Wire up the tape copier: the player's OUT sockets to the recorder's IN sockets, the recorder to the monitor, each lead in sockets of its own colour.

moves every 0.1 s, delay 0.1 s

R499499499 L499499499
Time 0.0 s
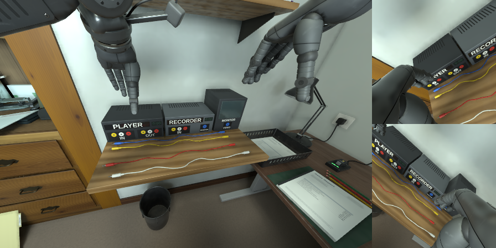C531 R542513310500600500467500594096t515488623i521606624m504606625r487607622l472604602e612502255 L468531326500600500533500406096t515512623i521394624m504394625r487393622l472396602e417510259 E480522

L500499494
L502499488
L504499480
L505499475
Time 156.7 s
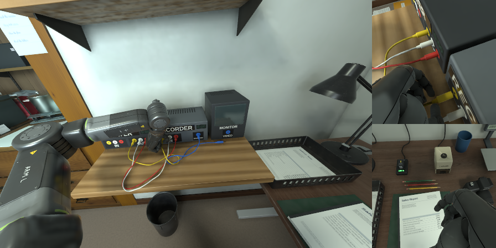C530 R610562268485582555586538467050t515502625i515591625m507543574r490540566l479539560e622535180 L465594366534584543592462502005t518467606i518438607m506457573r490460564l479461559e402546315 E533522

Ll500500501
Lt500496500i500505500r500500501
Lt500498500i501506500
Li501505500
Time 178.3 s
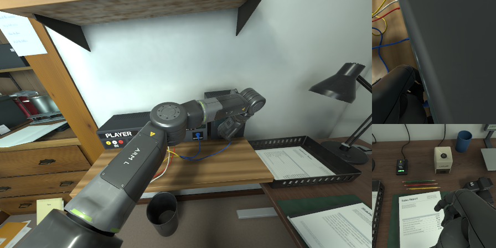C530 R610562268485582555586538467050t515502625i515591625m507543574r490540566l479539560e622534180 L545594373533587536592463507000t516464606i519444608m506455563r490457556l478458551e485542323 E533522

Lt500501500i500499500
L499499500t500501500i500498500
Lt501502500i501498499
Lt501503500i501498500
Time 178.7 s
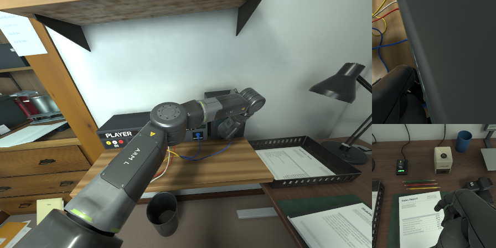C530 R610562268485582555586538467050t515502625i515591625m507543574r490540566l479539560e622534180 L545594374532587537592463507002t515466606i518442608m506455562r490457556l478458551e485542323 E533522

L499499498501501500500
L499499493503501500500i500498500m500500501r500500501
L499499488505501500500t501499500i499498499m500501505r500501502l500500503
L499499485506501500500i499498500m500501506r500502506l501502505
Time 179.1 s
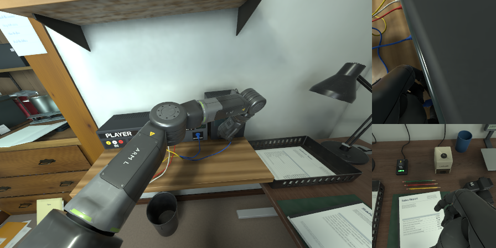C530 R610562268485582555586538467050t515502625i515591625m507543574r490540566l479539560e622535180 L546594373533587538593463506006t516468606i519440608m506455563r490457556l478458551e484542323 E533522

L499499486505501500500i499499500m500500506r500501504l500501503
L499499492503500500500t501500500m500500506l501502504
Lm500501505r500502503
Lm500500502r500502504l501501503
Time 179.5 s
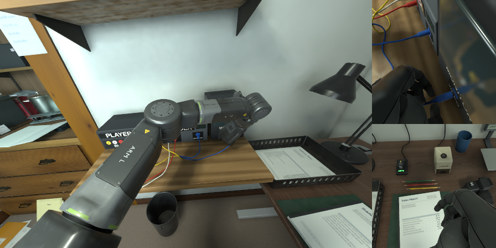C530 R610562268485582555586538467050t515502625i515591625m507543574r490540566l479539560e622535180 L546594368533584543593462502005t517467606i518438608m506456570r490459561l478460556e481540324 E533522

Lt500496500i500504500m500500502r500500504l500500502
Li500505500r500499503
Li501505500l500500501
Lt500498501i501505500
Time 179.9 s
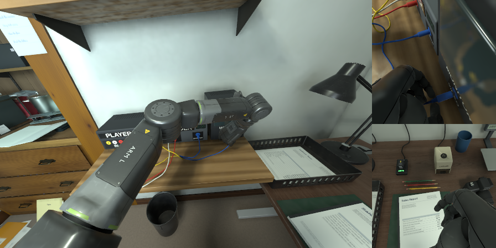C530 R610562268485582555586538467050t515502625i515591625m507543574r490540566l479539560e622535180 L546594368533584543593462503000t517464606i518442608m506456574r490460566l479461559e481540324 E533522

Li501505500
Lt500498500i500505499
Lt501497497i501506497r500500499l500500499
Lt502489493i503513492m500500497r500500497l500500497
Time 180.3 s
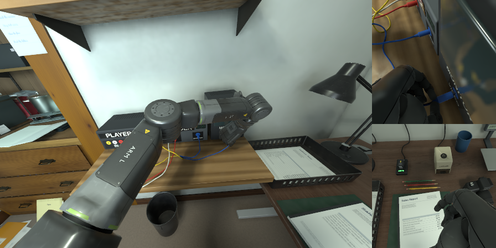C530 R610562268485582555586538467050t515502625i515591625m507543574r490540566l479539560e622535180 L546594368533584543593462503000t517463607i519445609m506456574r490460566l479461560e481540324 E533522

L498499501t501491495i502510494l501500497
L497500505i502509495m500500497r500500497
L496500509t501490495i502510494m500500497r500500497l501499498
L495500513501499500500t501489494i501511493m500500497r500500497l501500498
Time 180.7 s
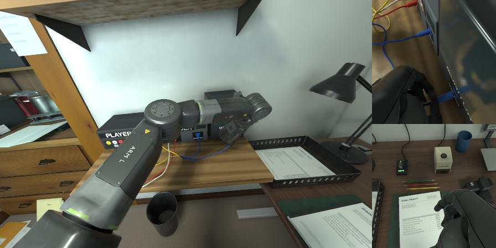C530 R610562268485582555586538467050t515502625i515591625m507543574r490540566l479539560e622535180 L546594368533584543593463503000t518463606i520446608m506456571r490460563l479461557e481541324 E533522

L494500517501498500500i501512492m500500497r500500497l500500498
L494501517t501488493m500500497r500500497l500500498
L493501517t502487493i502513492m500500497r500499498
L493502516t502487493m500499498l500499499
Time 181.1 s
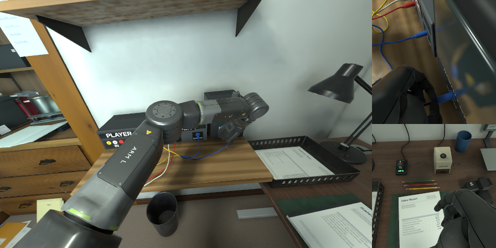C530 R610562268485582555586538467050t515502625i515591625m507543574r490540566l479539560e622535182 L545594372532584543593463503000t517463606i519447608m506456567r490460559l479460554e482542325 E533522

L493502516501498499500t503486492i503514492r499499499
Li503514491r499499499l500499499
Lt503485491i503514491
L493501516
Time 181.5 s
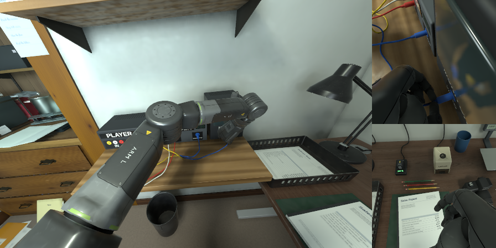C530 R610562269485582555586538467050t515502625i515591625m507543574r490540566l479539560e621534183 L545595372533584543592462503000t517463606i519447607m506455565r490459558l478459553e481542326 E533522

Lt503483490i503515490m500500499r500499499
hold
hold
Lt503482489i503516489m500500499l500499499
hold
Lt504481488i504517488r500499499
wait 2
L493501513t503482489i503515490
L494500510500499500500t502491495i501506496m500499503r500502503l500501501
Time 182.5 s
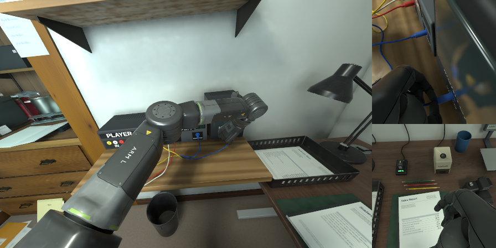C530 R609562269485582555586538467050t515502625i515591625m507543574r490540566l479539560e621534183 L545595372533584543592462503000t517463606i519447607m506455563r490457556l478458551e481542326 E533522

L496500507t501501500i499495500m500503506r500502507l500501504
L497499504t501504500i499491500m500501506r500502508l501502505
L497498501t501505501i499490501
L498497497500500499500t502505501m500500502r500501503l500500502
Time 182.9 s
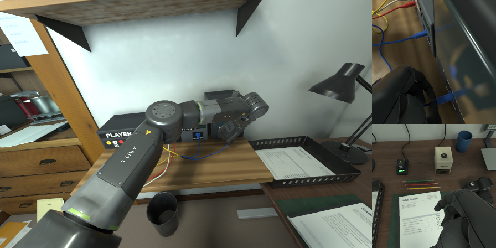C530 R610562268485582555586538467050t515502625i515591625m507543574r490540566l479539560e622534181 L545594371532584544593462504003t515466605i518439607m506457570r490460564l479460556e482541324 E533522

L497493494t504503502i500499501m500500502r500500502l500500502
L496489492t503502501m500500504
L494484485500501500500t501499500
L493479478t499499500l500500501
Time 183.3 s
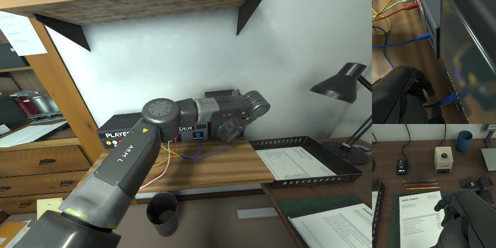C530 R610562268485582555586538467050t515502625i515591625m507543574r490540566l479539560e622535180 L544591367533584544592462503007t518469607i518438608m506457573r490460566l478460558e479539324 E533522

L493474470500504500500
Re500500501 L495470463500507500500t499499500e487474496
L495466459500510500500l501501501e484467492
L492464457500513500500t500503500i499497500e483465490
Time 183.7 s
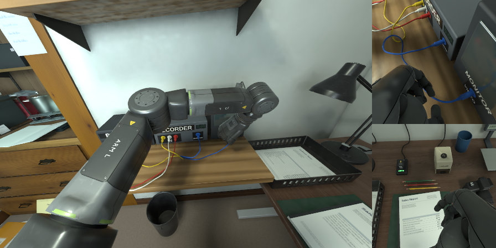C530 R610562268485582555586538467050t515502625i515591625m507543574r490540566l479539560e622535180 L542579353537583541592462495005t517468607i518438608m506457574r490460566l478460559e473528323 E533522

L479467463500516500500t500508500i499491500e467470494
L464473473500518500500t499513501i498487499
L451478487500520500500t498516504i498484504
L443485497500521500500t497516511i498483513
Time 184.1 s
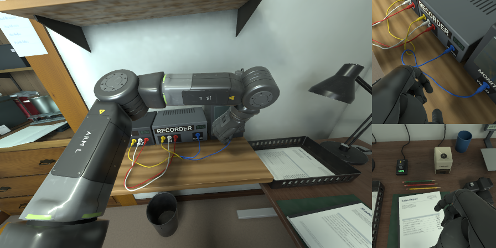C530 R610562268485582555586538467050t515502625i515591625m507543574r490540566l479539560e622535180 L530568342546583532588462472025t516481608i516425609m506457574r490460566l479461560e454520322 E533522

L440489503500520500500t498514514i499487516
L440490504501520500500t502511512
L441490503501520501500t503506506i500496504
L444491503501518501500t501501502
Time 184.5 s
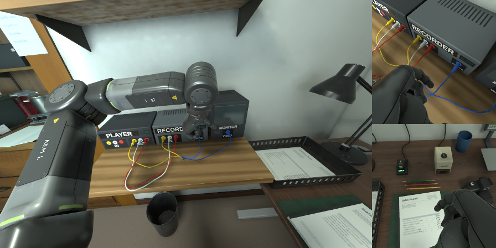C530 R610562268485582555586538467050t515502625i515591625m507543574r490540566l479539560e622535180 L507564342554582518576462448048t517497624i515410625m506457574r490460566l479461560e424526320 E533522

L455492502500515500500t498501501
L468495502500511500500t498501500e464515486
L483497501
L494498500
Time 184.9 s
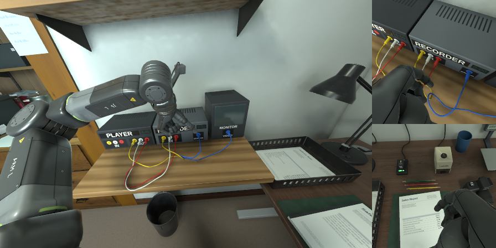C530 R610562268485582555586538467050t515502625i515591625m507543574r490540566l479539560e623535180 L494562343556582510567462436050t515497624i515409625m506457574r490460566l479461560e410532316 E533522

hold
hold
hold
hold
hold
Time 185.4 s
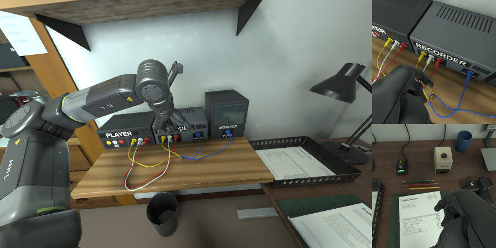C530 R610562268485582555586538467050t515502625i515591625m507543574r490540566l479539560e622535180 L493561343556583510567462436050t515498624i515409625m506457574r490460566l479461560e408532315 E533522

hold
L500499498
hold
L500499499
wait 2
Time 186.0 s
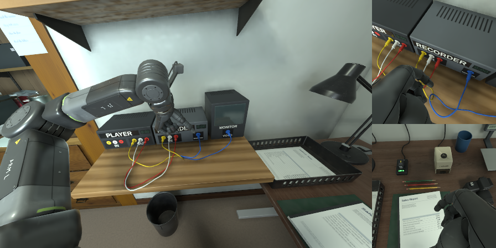C530 R610562268485582555586538467050t515502625i515591625m507543574r490540566l479539560e622535180 L493561343556583510567462436050t515498624i515409625m506457574r490460566l479461560e408532315 E533522

hold
hold
hold
hold
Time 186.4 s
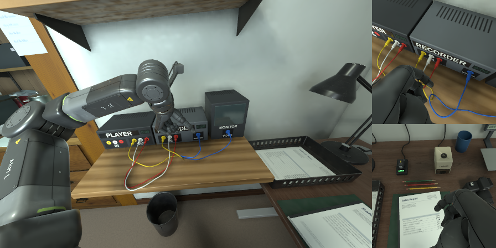C530 R610562268485582555586538467050t515502625i515591625m507543574r490540566l479539560e622535180 L493561343556583510567462436050t515498624i515409625m506457574r490460566l479461560e408532315 E533522

hold
hold
hold
hold
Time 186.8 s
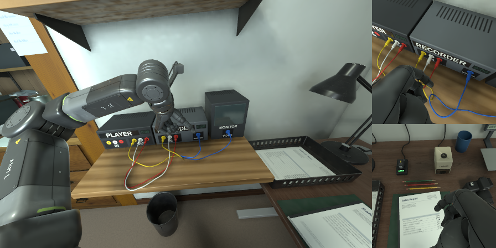C530 R610562268485582555586538467050t515502625i515591625m507543574r490540566l479539560e622535180 L493561343556583510567462436050t515498624i515409625m506457574r490460566l479461560e408532315 E533522

done
